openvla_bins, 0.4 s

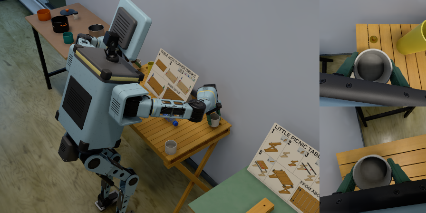R 337 88 2184, 19 90 40, -80 38 -47, 66. L -165 -326 2695, 54 51 67, 36 59 -73, 66. Base. Camera 2251, -1 -77 -63

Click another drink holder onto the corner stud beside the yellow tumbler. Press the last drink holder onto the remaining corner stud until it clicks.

151 120 140 126 128 128 131 167 118 142 128 128 128 131 128 128 128
